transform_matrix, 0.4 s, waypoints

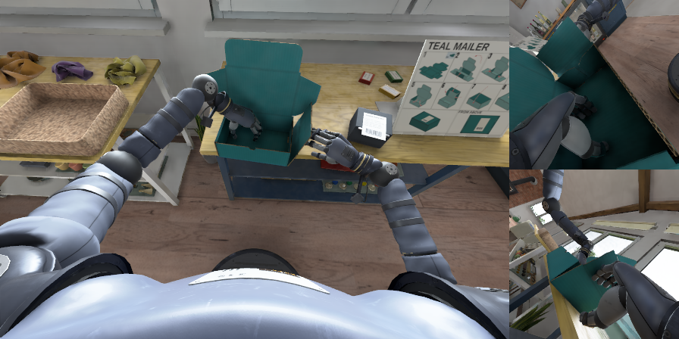R 503 -160 808, 58 63 -51, 4 61 79, 64, tips 15 7 125, 21 87 125, 4 86 126, -13 87 122, -27 89 109. L 577 64 768, 8 -1 -100, 4 100 -1, 61, tips 15 -8 125, 21 -84 126, 4 -84 125, -13 -85 122, -27 -87 109. Base. Head 3 59. Camera 114 3 1289, 52 3 -85, 5 -100 0
right matrix: -0.815 0.035 0.578 0.503 0.476 0.609 0.635 -0.160 -0.329 0.793 -0.513 0.808; gripper: 0.064; thumb: 0.015 0.007 0.125; index: 0.021 0.087 0.125; middle: 0.004 0.086 0.126; ring: -0.013 0.087 0.122; little: -0.027 0.089 0.109
left matrix: -0.996 0.037 0.080 0.577 0.036 0.999 -0.013 0.064 -0.080 -0.011 -0.997 0.768; gripper: 0.061; thumb: 0.015 -0.008 0.125; index: 0.021 -0.084 0.126; middle: 0.004 -0.084 0.125; ring: -0.013 -0.085 0.122; little: -0.027 -0.087 0.109
base: 0.000 0.000 0.000
head: 0.054 1.023

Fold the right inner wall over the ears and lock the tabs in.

right matrix: -0.838 -0.153 0.524 0.528 0.263 0.727 0.634 -0.138 -0.478 0.669 -0.569 0.836; gripper: 0.057; thumb: 0.015 0.011 0.125; index: 0.021 0.082 0.125; middle: 0.004 0.081 0.126; ring: -0.013 0.082 0.122; little: -0.027 0.080 0.109
left matrix: -0.997 0.038 0.068 0.577 0.037 0.999 -0.023 0.066 -0.069 -0.021 -0.997 0.752; gripper: 0.044; thumb: 0.016 -0.018 0.124; index: 0.021 -0.079 0.125; middle: 0.004 -0.082 0.125
